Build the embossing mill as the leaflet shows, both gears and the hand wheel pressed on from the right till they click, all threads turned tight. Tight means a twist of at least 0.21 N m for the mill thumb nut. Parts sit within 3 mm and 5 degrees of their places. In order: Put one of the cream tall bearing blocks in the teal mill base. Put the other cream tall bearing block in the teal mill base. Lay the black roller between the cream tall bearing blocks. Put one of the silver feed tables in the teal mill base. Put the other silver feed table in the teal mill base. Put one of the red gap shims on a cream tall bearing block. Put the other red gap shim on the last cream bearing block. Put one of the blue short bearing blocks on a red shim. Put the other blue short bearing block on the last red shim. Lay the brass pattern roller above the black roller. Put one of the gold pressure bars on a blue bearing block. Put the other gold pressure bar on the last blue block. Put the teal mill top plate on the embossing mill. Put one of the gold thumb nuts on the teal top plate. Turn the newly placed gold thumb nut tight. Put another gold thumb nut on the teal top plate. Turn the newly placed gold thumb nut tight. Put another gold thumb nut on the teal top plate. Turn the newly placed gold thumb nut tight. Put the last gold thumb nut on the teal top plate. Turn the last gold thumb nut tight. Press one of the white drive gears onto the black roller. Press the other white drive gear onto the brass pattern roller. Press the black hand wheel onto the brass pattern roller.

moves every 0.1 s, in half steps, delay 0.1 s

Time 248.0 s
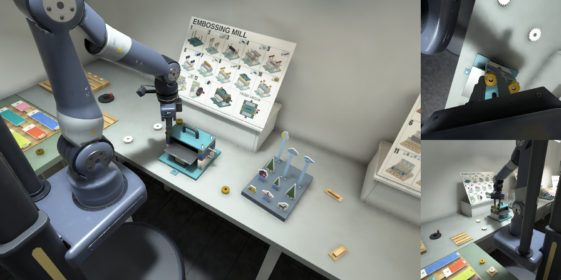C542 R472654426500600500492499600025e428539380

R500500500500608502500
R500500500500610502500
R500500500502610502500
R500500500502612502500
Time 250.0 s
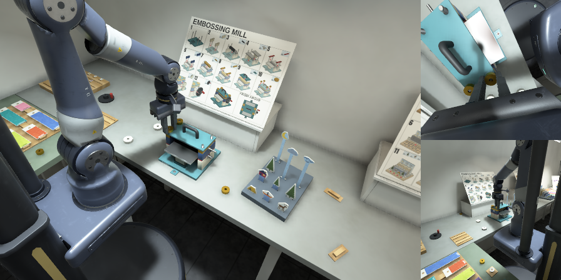C542 R473654426500600500420500440025e428539381

R500500500502610502500
R500500500502606502500
R500500500500588502500
R500500500500566502500
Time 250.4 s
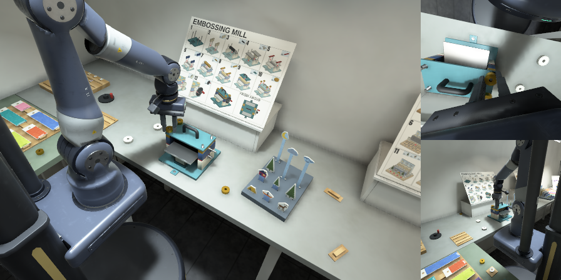C542 R472654426500600501402500519025e428539380

R500500500500536502500
R500500500500512500500
hold
hold
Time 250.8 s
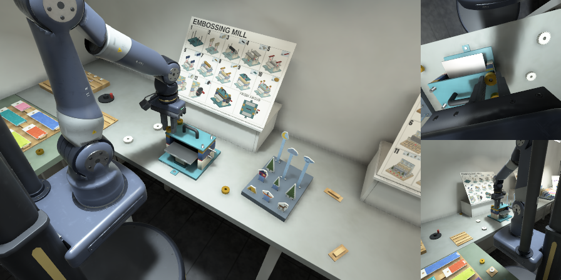C542 R472654426500600500412500548025e428539380

R500500500500498500510
hold
R500500500500496500500
R500500500502490500500
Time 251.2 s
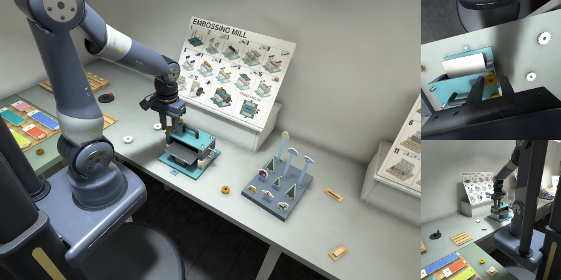C542 R472654426500600500412500548035e428539380

R500500500500470500500
R500500498500446500500
R500500498500420500500
R500498498500400498500
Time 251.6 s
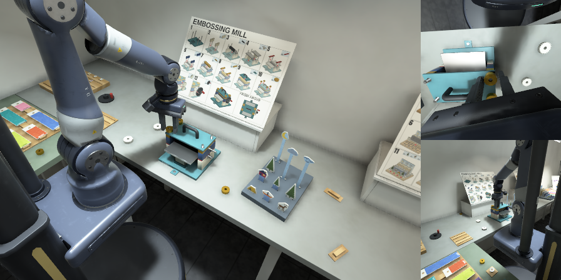C542 R472654427500600501404500526035e428539381

R500498500500392498500
R500500500500392500500
R502500500500390500500
R502500500500390498500
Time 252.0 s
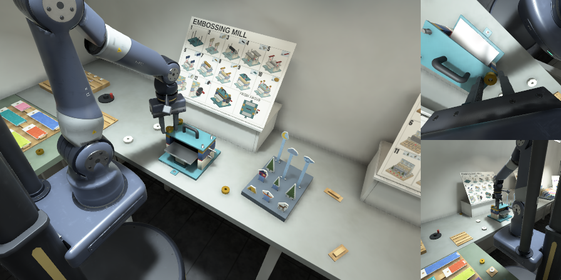C542 R472654426500600501413500450035e428539380

R500500498500390498500
R498500498500390498500
R500500500500390498500
R500500500500392500500
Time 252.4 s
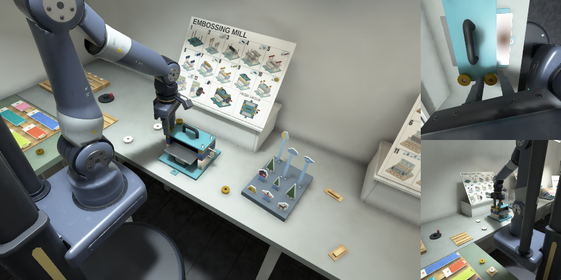C542 R472654426500600501479501402035e428539380

R500500500500390500500
R500498500500390498500
R500498498500390498500
R500500498500390498500
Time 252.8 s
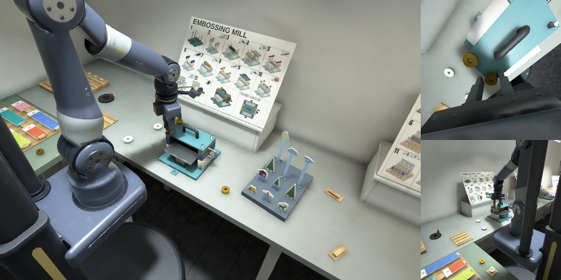C542 R472654427500600501558501418035e428539380

R502500500500390498500
R502500500500392498500
R500500500500390498500
R500500498498390498500
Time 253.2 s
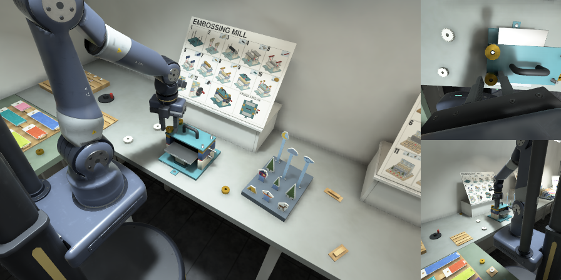C542 R472654427500600502599500488035e428539380

R500500498498392498500
R500500500500390500500
R500500500500390500500
R500498498500392498500
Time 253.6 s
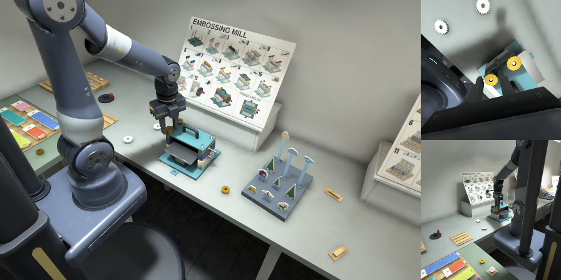C542 R472654426500600501575500566035e428539381

R500498498500392498500
R500500500500394498500
R500500500500410500500
R500500500500434500500
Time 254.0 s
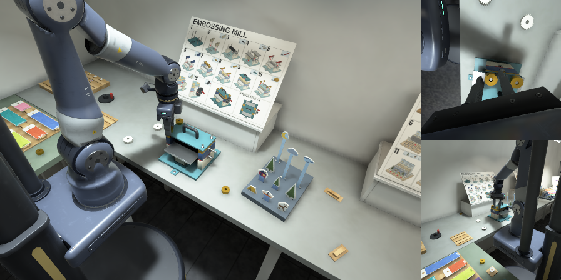C542 R472654426500600501503499600035e428539380

R500500500500464500500
hold
hold
R500500498500500500480
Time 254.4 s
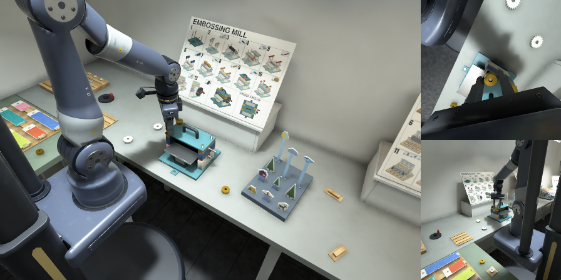C542 R472654427499600501472499596035e428539381

hold
hold
hold
R500498500502506500500
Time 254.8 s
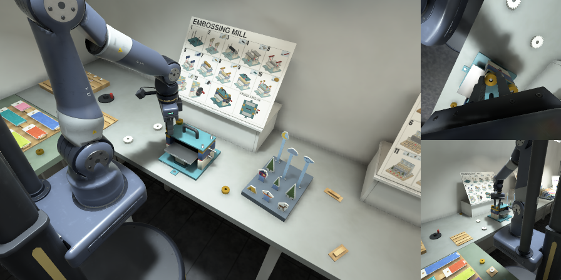C542 R472654426499600500472499596025e428539381

R500498500502526500500
R500498500500552500500
R500498500500580500500
R500500500500600500500
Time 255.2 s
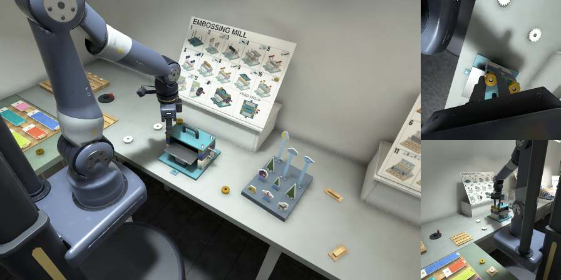C542 R472654426500600501491499600025e428539381

R500500500500608502500
R500500500500608502500
R500500500500610502500
R500500500502610502500
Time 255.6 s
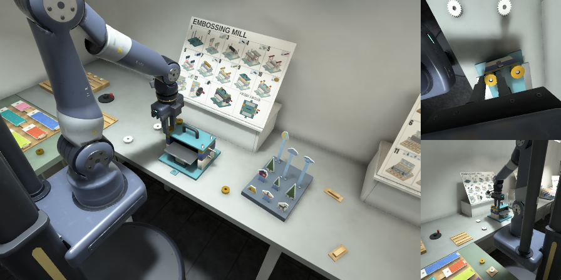C542 R472654426500600501565499576025e428539380

R500500498502612502500
R500500498502610502500
R500500498500610502500
R500500498499610504500
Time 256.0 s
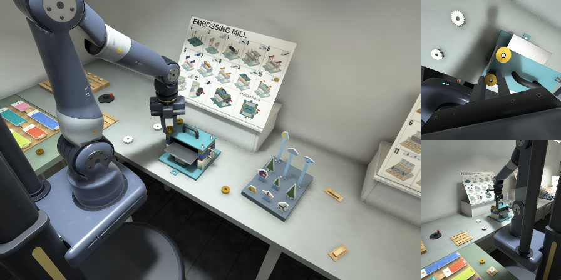C542 R472654427501600501600499503025e428539380

R500500498501612504500
R498500500502612502500
R498500500502610502500
R498500500501610504500
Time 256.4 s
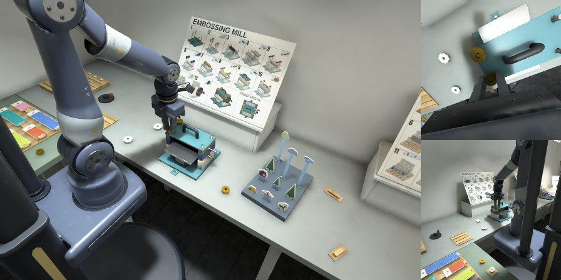C542 R473654426501600501569500428025e428539380

R498500500501610504500
R498500500502610502500
R498500500502612502500
R498500500502606502500
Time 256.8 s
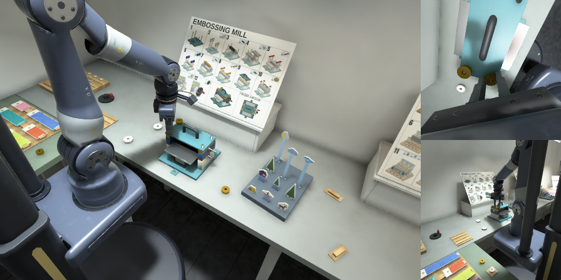C542 R473654426501600500493500400025e428539381

R498500500502590502500
R498500500502568502500
R498500500502552502500
R500498500502544502500
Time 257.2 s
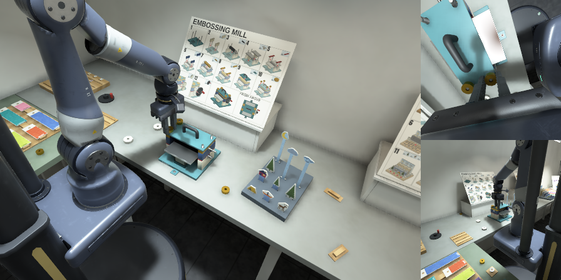C542 R473654426501600500433501426025e428539381

R500498500502534502500
R500498500500526500500
R500500500500516500500
hold
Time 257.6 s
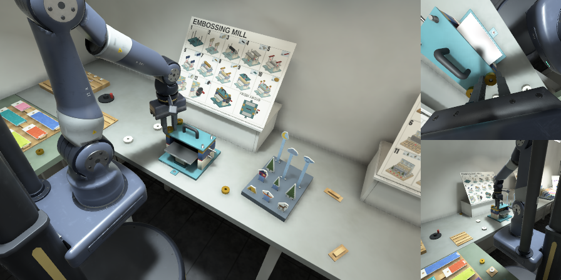C542 R473654426500600501416500445025e428539381

hold
R500498500500502500510
hold
hold
